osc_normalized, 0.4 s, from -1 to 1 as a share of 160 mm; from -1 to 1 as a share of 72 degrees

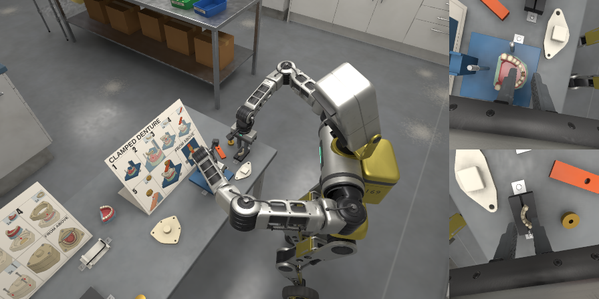R 401 -204 63, 1 0 -100, 91 -42 0, 24. L 483 -31 96, -18 -40 -90, -91 42 0, 24. Base. Camera 326 665 1087, 12 -63 -77, -98 -17 -1

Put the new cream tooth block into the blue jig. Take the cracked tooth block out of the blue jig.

[0.000, -0.003, -0.174, 0.000, 0.000, 0.000, 0.56, 0.005, 0.004, -0.182, 0.000, 0.000, 0.000, 0.56, 0.000, 0.000, 0.000]
